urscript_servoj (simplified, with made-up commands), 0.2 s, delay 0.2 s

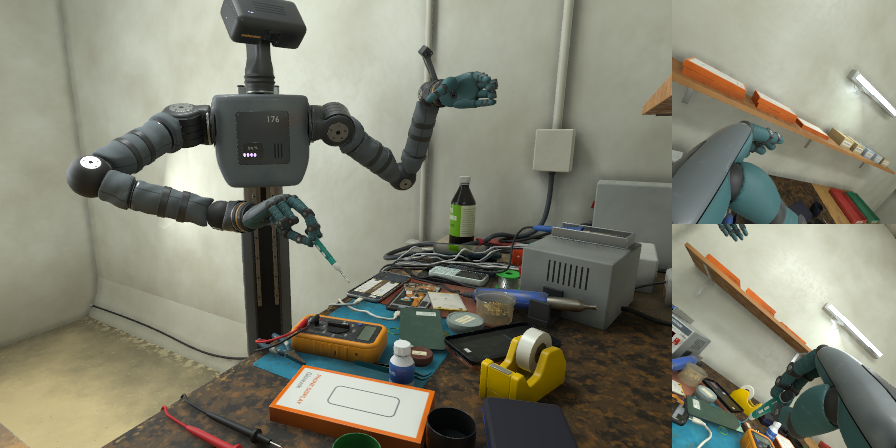R joints 66 39 -111 123 -56 -52 113, 398 67 143, 61 57 -55, 36 42 83, 2, tips 15 38 124, 24 55 125, 6 53 125, -10 42 56, -22 42 51. L joints -28 48 87 131 88 -64 70, 322 387 411, 79 -56 -24, -61 -76 -23, 96, tips 15 12 123, 21 -106 124, 4 -106 125, -13 -107 122, -28 -104 102. Torso joints 687. Camera 1174 -46 342, -96 20 -22, 20 98 -1
right: servoj([1.1455, 0.6801, -1.9340, 2.1441, -0.9812, -0.9016, 1.9724])
right: rq_move(251)
right: set_thumb([0.015, 0.038, 0.124])
right: set_index([0.024, 0.055, 0.125])
right: set_middle([0.006, 0.053, 0.125])
right: set_ring([-0.010, 0.042, 0.056])
right: set_little([-0.022, 0.042, 0.051])
left: servoj([-0.4815, 0.8350, 1.5111, 2.2918, 1.5320, -1.1096, 1.2222])
left: rq_move(0)
left: set_thumb([0.015, 0.012, 0.123])
left: set_index([0.021, -0.106, 0.124])
left: set_middle([0.004, -0.106, 0.125])
left: set_ring([-0.013, -0.107, 0.122])
left: set_little([-0.028, -0.104, 0.102])
set_torso([0.687])

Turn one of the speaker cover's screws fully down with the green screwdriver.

right: servoj([1.3632, 0.5107, -1.8972, 2.2042, -0.2766, -0.9924, 1.6805])
right: rq_move(255)
right: set_thumb([0.016, 0.052, 0.119])
right: set_index([0.022, 0.045, 0.121])
right: set_middle([0.006, 0.050, 0.124])
right: set_ring([-0.010, 0.043, 0.056])
left: servoj([-0.4818, 0.8327, 1.5101, 2.2927, 1.5320, -1.1089, 1.2202])
set_torso([0.688])
